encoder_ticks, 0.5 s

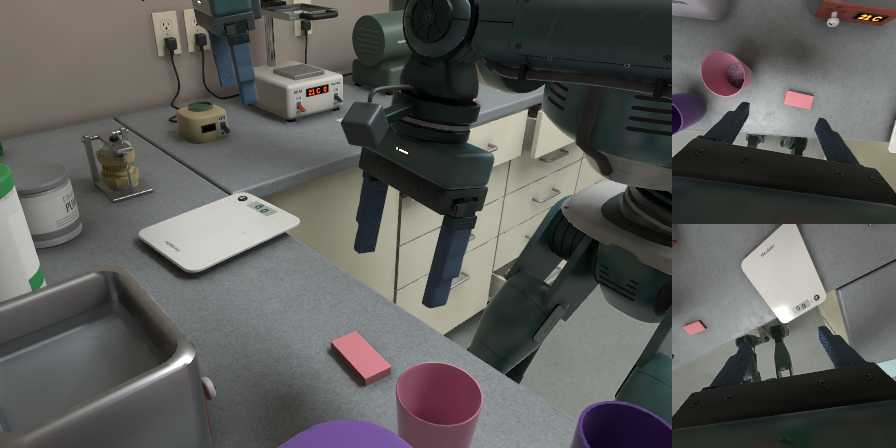R joints 130 48 -120 85 -60 98 -142, 469 -303 227, -10 3 -99, -12 -99 -2, 92. L joints 108 23 -97 99 -85 84 -104, 469 47 141, 20 0 -98, 0 -100 0, 92. Torso joints 310. Camera 734 368 410, -46 -74 -48, -85 53 -1
3528,2593,684,3014,1365,3167,437,92,3272,2308,939,3175,1079,3008,861,92,310

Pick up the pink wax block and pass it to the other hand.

3417,2431,667,2689,1454,3240,412,92,3202,2231,804,3300,739,2890,1140,92,310
